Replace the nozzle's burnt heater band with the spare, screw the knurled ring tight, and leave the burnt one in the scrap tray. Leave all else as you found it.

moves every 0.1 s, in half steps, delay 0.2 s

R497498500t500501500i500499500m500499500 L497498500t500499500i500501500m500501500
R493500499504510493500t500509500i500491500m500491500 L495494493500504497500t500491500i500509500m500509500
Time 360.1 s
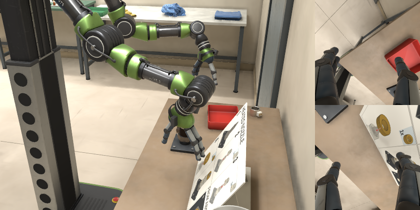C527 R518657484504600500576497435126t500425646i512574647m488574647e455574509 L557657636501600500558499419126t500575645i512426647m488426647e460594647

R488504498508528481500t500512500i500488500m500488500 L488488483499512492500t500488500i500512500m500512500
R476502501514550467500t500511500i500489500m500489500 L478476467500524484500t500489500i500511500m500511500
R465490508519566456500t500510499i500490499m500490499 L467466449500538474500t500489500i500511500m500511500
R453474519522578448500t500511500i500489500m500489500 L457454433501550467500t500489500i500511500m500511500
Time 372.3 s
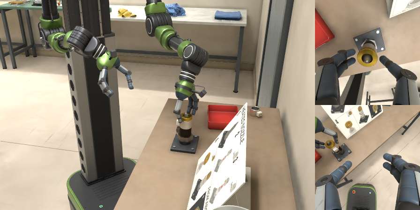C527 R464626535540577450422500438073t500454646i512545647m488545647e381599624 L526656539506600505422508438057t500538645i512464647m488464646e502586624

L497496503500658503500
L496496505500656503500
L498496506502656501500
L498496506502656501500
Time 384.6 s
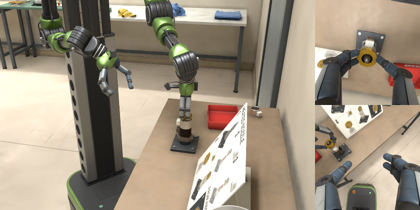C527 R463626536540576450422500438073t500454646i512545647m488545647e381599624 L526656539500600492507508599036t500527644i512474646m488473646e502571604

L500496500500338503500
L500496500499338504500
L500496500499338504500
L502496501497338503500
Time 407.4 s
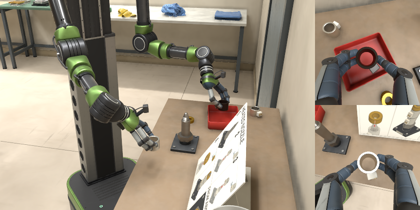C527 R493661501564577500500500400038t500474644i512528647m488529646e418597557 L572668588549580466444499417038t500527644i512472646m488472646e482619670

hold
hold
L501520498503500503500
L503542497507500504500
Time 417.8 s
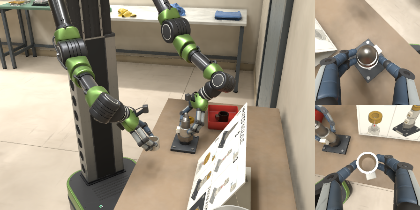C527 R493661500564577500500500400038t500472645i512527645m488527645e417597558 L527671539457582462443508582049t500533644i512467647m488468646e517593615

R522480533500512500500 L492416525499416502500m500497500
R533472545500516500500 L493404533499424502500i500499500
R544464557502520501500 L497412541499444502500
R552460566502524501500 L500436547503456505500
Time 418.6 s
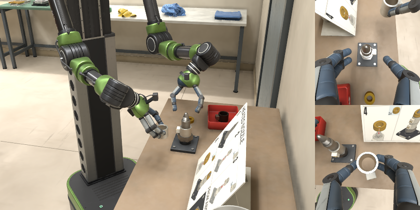C527 R503654513562578490483501401038t500472645i512527645m488527645e416607574 L527652548493584446402504519074t500546646i512455647m488455646e498615647

R558452577502528501500 L511530584531374531500
R557456576502526501500 L512532583533374530500
R558464571500524500500 L512532583533374530500
R555474569500520500500 L513532581533374530500
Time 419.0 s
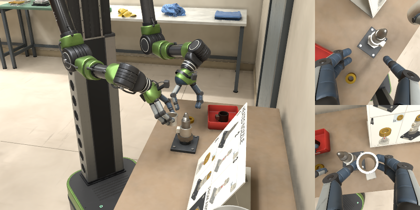C527 R513647524559579481468501405038t500472645i512527645m488527645e416611583 L530657561510592463411491455074t500546646i512455647m488455646e489619660

R550486562 L515532582533374530500
R542496556 L515532580531374528500
R532502542 L514532571531378528500
R523504532 L512536561528392523500
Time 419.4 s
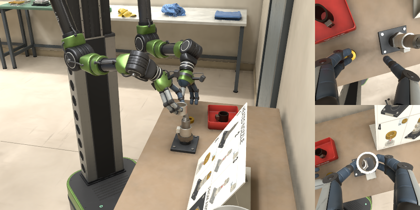C527 R521643534556579475459501409038t500472645i512527645m488527645e417612587 L532662573511598486454493412074t500546646i512455647m488455646e485619666

R513502519 L509544546519426515500
L504548532
L499538520
hold
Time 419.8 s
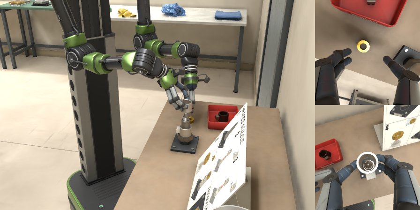C527 R525644539556579475458501409038t500472645i512526645m488527645e418612589 L534668583500600505512505401074t500546646i512455647m488455646e483619669

hold
L497500503500500500500
L499498502
hold
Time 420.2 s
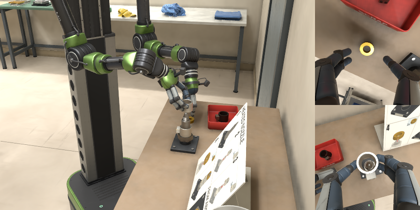C527 R526644540556579475458501409038t500472645i512526645m488527645e418612589 L534672586498600506518507402074t500546646i512455647m488455646e482619670

R497504500 L499504502t500495500i500505500m500505500
R497522500 L497518503
R496540502 L496536505t500495500m500505500
R496556502 L496550505t500495500i500505500m500505500
R496564502 L498556506t500495500i500505500m500505500
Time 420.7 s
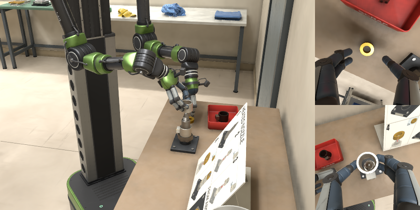C527 R526646539556579475458501409038t500472645i512526645m488527645e418612589 L534674586498600507518507402066t500542646i512459647m488459646e482619670

R497566500 L498554506t500495500i500505500m500505500
R497564500 L498544506t500495500i500505500m500505500
R499554502 L497532503t500495500i500505500m500505500
R497542503 L497520503t500495500i500505500m500505500
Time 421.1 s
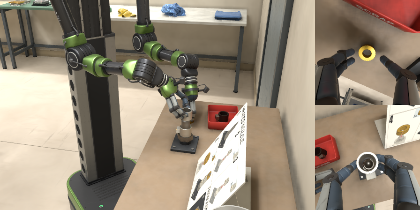C527 R526654539556579475458501409038t500472645i512526645m488527645e418612590 L534682586498600507518507402057t500537646i512463647m488464646e482619670

R499524502 Lt500495500i500505500m500505500
R497512503 Lt500495500i500505500m500505500
Lt500495500i500506500m500505500
Lt500499500i500506500m500505500
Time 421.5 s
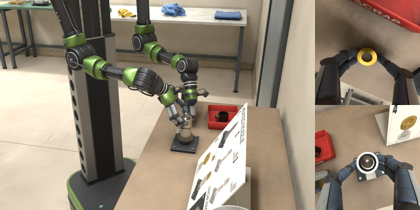C527 R525662539556579475458501409038t500472645i512527645m488527645e418612590 L534686587498600507518507402046t500532646i512469647m488469646e482619670

Lt500498499i500502499m500501500
Lt500484495i500511497m500510497
Lt500472489i500520493m500519494
L500492500t500467485i500526491m500525491
L499474502t500469486
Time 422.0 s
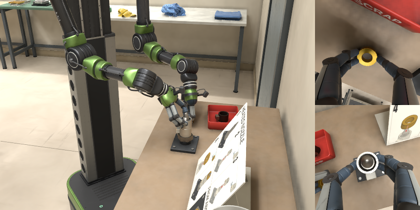C527 R525663539556579475458501409038t500472645i512527645m488527645e418612589 L534686587498600507518507402038t500528645i512473647m488473646e482619671

L499454502t500470487i500527490m500525491
L499442502
L499442502
L499458502
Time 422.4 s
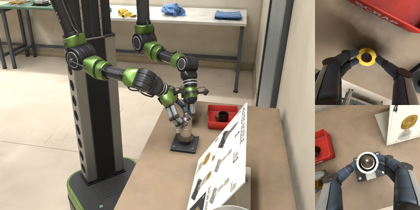C527 R525663539556579475458501409038t500472645i512527645m488527645e418612590 L534682587498600506518507402036t500526644i512472647m488473646e482619671

hold
hold
Rt500531488i500475491m500474492
hold
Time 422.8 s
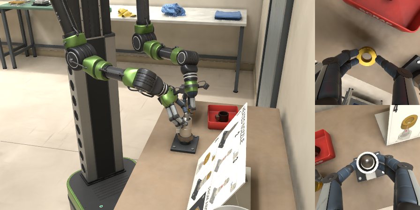C527 R525663539556579475458501409038t500472645i512527645m488527645e418612590 L534676587498600506518507402036t500526644i512472647m488473646e482619671

hold
R499500502t500521493i500483495m500483495
R499498502t500505499i500496499m500496499
Rt500499500i500501500m500501500
R496494502t500498500i500502500m500502500
R486480507t500497500i500503500m500503500
R471462513t500494500i500504500m500505500
R448436519t500485500i500515501m500514501
R422422519t500486500i500517500
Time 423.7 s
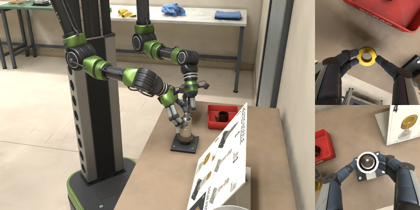C527 R525661540556579475458501409045t500469645i512531646m488531646e416613590 L534676587498600507518507402036t500526644i512472647m488473646e482620671

R395428501i500511500
R373446481i500504500
R357468460
R353480449m500501500
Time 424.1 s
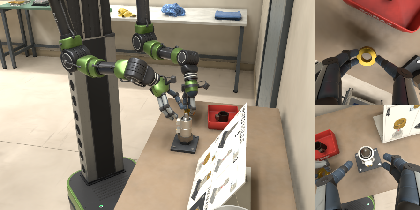C527 R513650542556579475458501409073t500455645i512545646m488544647e407616596 L534676587498600506518507402036t500526644i512472647m488473646e482619671

R356488446
R363490449
R384492459
R412494469 Lt500471488m500526491
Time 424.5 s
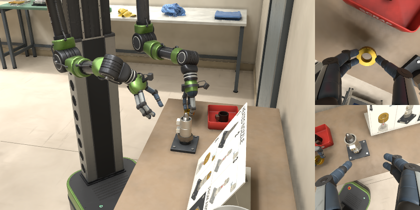C527 R490647534557579475458501409074t500454645i512546647m488545647e398618599 L534676587498600507518507402036t500526644i512472647m488473646e482619671

R446496481
hold
hold
hold
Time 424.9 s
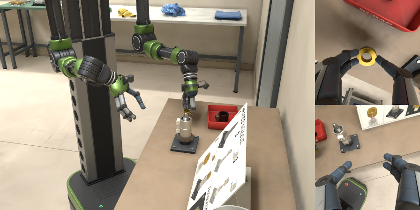C527 R478646529557579475459501409074t500454645i512545647m488545647e396619600 L534676587498600507518507402036t500526644i512472647m488473646e482619671

hold
R499498502 L499496502
R499488502e501490498 L499488502e501492498
R499472502e501474498 L499472502e501474498
R499452502e501456498 L499452502e501458498
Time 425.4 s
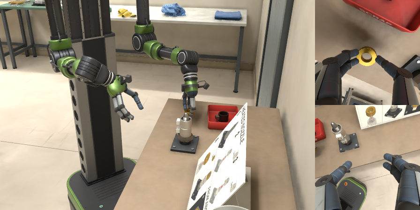C527 R476646528556579475458501409074t500454645i512545647m488545647e395619600 L534676587498600507518507402036t500526644i512472647m488473646e482619671

R499438502e503446497 L499436502e501446498
R499432502e503442497 L499430502e501442498
R499434502e503442497 L499432502e503442497
R499440502e501442498 L499440502e503442497
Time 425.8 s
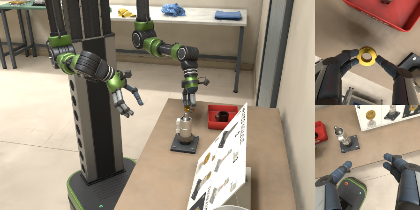C527 R476639528556579475458501409074t500454645i512545647m488545647e395611600 L534669587498600507518507402036t500526644i512472647m488473646e482612671

R499454502e500444500 L499454502e501444498
hold
hold
hold
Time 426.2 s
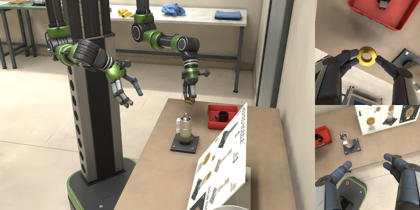C527 R477630528556579475458501409074t500454645i512545647m488545647e395603600 L534660587498600507518507402036t500526644i512472647m488473646e482604671

hold
L495488478
L491478451
L484462409500502500500
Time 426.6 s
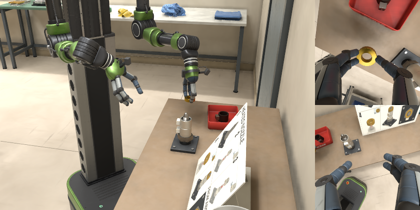C527 R476630528556579475458501409074t500454645i512545647m488545647e395602600 L534659587498600507518507402036t500526644i512472647m488473646e482603671

L478450378
L476440353500504500500
L474438343500504500500
L472444342t500471489i500528489m500526490
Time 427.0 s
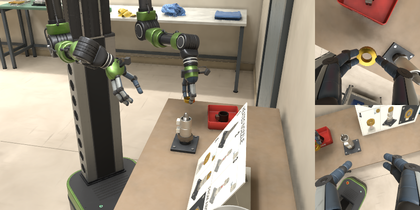C527 R477629528556579475458501409074t500454645i512545647m488545647e395602600 L532654573498600507518507402036t500526644i512472647m488473646e486603663

L472456352
L475474376
L481490404498502499500
L487498440
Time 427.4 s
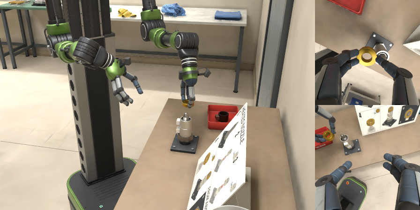C527 R477629528556579475458501409074t500454645i512545647m488545647e395602600 L528646546498600508516508402036t500527644i512473646m488474646e494597640

hold
hold
hold
hold
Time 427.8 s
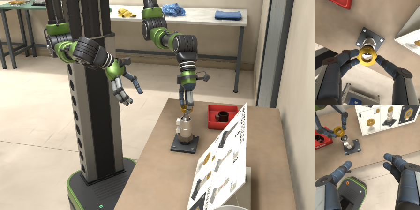C527 R476629528556579475458501409074t500454645i512545647m488545647e395602600 L526646538499600507515507401036t500527644i512473646m488474646e495594633

L499498502499500502500
hold
hold
hold
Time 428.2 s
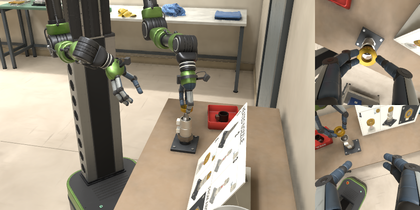C527 R476629528556579475458501409074t500454645i512545647m488545647e395602600 L526646538498600507515507401036t500527644i512473646m488474646e495594633

L500512503
L499524504
L498534506
L499534504
L497530503
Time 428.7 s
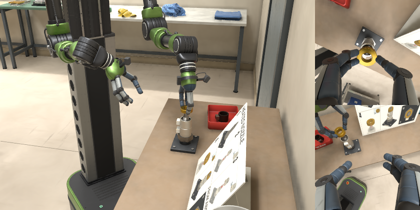C527 R476629528556579475458501409074t500454645i512545647m488545647e395602600 L526648538498600507515507401036t500527644i512473646m488474646e495594633

L499526502500502500500
L499516502500512500500
L499508502498526499500
L500500503498550499500
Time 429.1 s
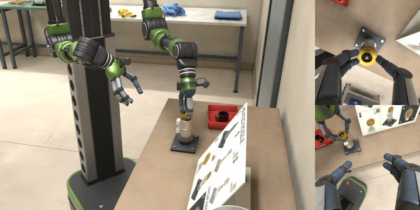C527 R476629528556579475458501409074t500454645i512545647m488545647e395602600 L526653538498600507515507401036t500527644i512473646m488474646e495594634

L499500504498578499500
L499500504500610500500
L499500504500634500500
L499500504500652500500
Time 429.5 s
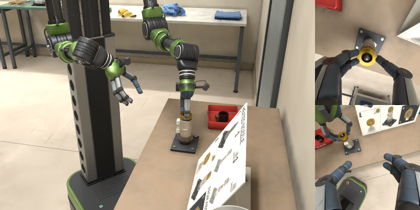C527 R476629528556579475458501409074t500454645i512545647m488545647e395602600 L526654538500600507493507400036t500527645i512473646m488474646e496594633

L499500504499660502500
L501500506499662502500
L501500506500664503500
L502500504500664503500
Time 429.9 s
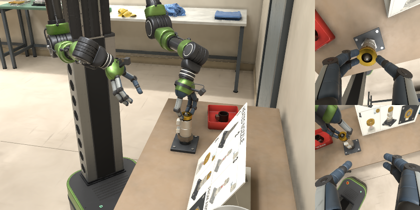C527 R476629528556579475458501409074t500454645i512545647m488545647e395602600 L526654539506600505427508432036t500527645i512473646m488474646e501590627

L502500504502664501500
L502500504502662501500
L502500504502662501500
L503500503503662500500
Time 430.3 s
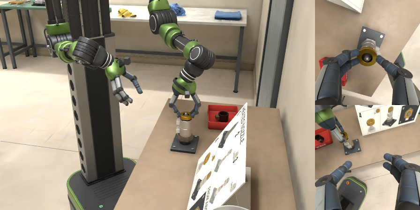C527 R476629528556579475458501409074t500454645i512545647m488545647e395602600 L526655539507600498401508513036t500527645i512474646m488475645e506582616

L503500503501664498500
L503500503501664498500
L503500503501664498500i500526490m500523491
L503500503501664498500
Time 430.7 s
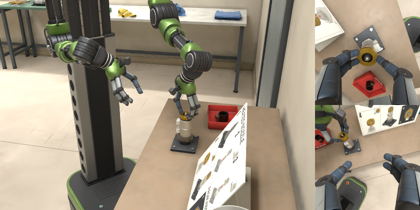C527 R476629528556579475458501409074t500454645i512545647m488545647e395602600 L526655539503600493446508584036t500527645i512474646m488475645e505574607

L503500500500664497500
L503500500500664497500
L503500500498664496500
L500500500498664496500
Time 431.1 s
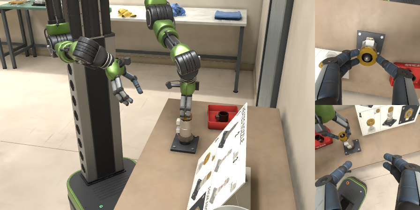C527 R476629528556579475458501409074t500454645i512545647m488545647e395602600 L526655539496600493530508595036t500527645i512474646m488475645e500576607

L500500500498660496500
L500500500498642496500
L500500500498616496500
L502500501498576499500
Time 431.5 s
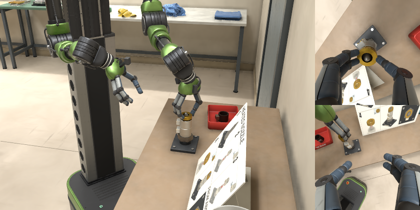C527 R476629528556579475458501409074t500454645i512545647m488545647e395602600 L526655539492600497592508537036t500527645i512474646m488475645e495585617

hold
hold
hold
hold
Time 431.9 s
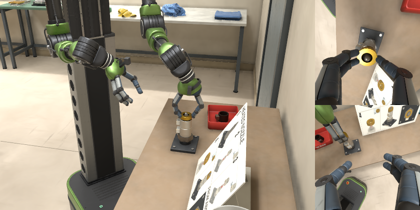C527 R476629528556579475458501409074t500454645i512545647m488545647e395602600 L526655539493600501599507487036t500527645i512473646m488475645e493590624

hold
L500500503500502500500t500477492i500520493m500518494
Lt500492498i500507498m500507498
L500500503498486499500t500501500i500499500m500499500
L499500504498460499500t500502500i500498500m500498500
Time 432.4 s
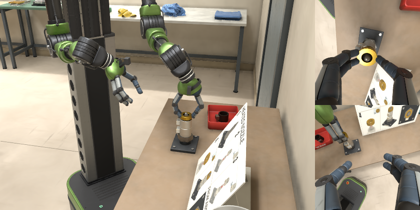C527 R476629528556579475458501409074t500454645i512545647m488545647e395602600 L526655539493600501599507485036t500527645i512473646m488474645e493590625

L499498504500420497500t500503500i500498500m500498500
L499498504503386497500t500504500i500497500m500497500
L499496504503360497500t500507500i500493500m500492500
L499496504504350495500t500507501m500493501
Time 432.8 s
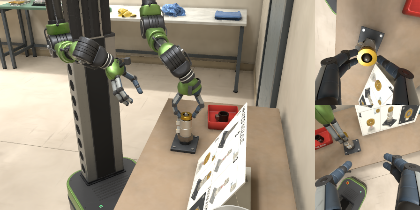C527 R476629528556579475458501409074t500454645i512545647m488545647e395602600 L526655539493600499600507502042t500530645i512471646m488471646e493589623

L499496504504346495500t500505501
L499496504504344498500
L501494506503344500500
L499494507503344503500
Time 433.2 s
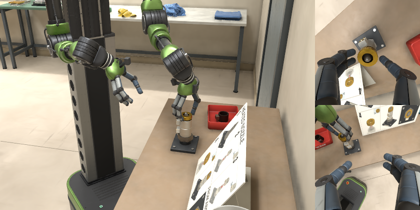C527 R476629528556579475458501409074t500454645i512545647m488545647e395602600 L526655539497600496562505578056t500538646i512464646m488464646e498577608

L499494507503344503500
L499496507503344503500
L498496506502344501500
L499496504502344501500
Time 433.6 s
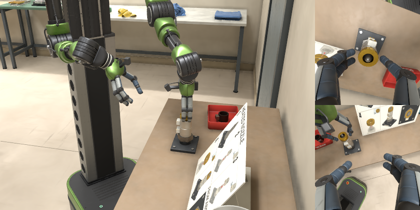C527 R476629528556579475458501409074t500454645i512545647m488545647e395602600 L526655539501600495483505598057t500538646i512464646m488464647e505569602

L497496503500342503500
L497498503500342503500
L497498503497342503500
L497498503497344503500
